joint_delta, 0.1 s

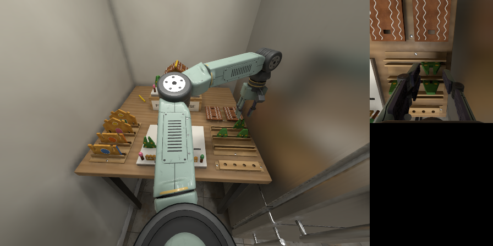R joints -11 111 88 79 69 96 113, 719 -293 123, 0 0 -100, -4 -100 0, 44. Torso joints 619. Base. Head 0 43. Camera 239 0 504, 73 0 -68, 0 -100 0

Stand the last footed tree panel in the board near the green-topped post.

R496488507513509486495500 B500500500
